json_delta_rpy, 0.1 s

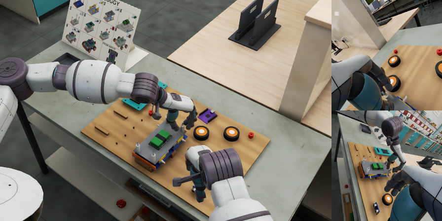R 633 -250 989, 0 0 -100, 71 70 0, 85, tips 21 6 153, 34 110 155, 9 111 155. L 868 -31 866, 5 -3 -100, -86 50 -6, 21, tips 21 -37 153, 34 -78 155, 9 -79 155. Base. Camera 111 -545 1905, 54 42 -72, 61 -79 0

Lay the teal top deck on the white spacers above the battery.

{"left": {"position": {"x": 0.5, "y": 1.1, "z": 10.9}, "rotation": {"roll": 0.0, "pitch": 0.0, "yaw": 0.5}, "grip": 0.31, "thumb": {"thumb_x": 0.0, "thumb_y": 3.4, "thumb_z": 0.0}, "index": {"index_x": 0.0, "index_y": -3.0, "index_z": 0.0}, "middle": {"middle_x": 0.0, "middle_y": -3.5, "middle_z": 0.0}}}
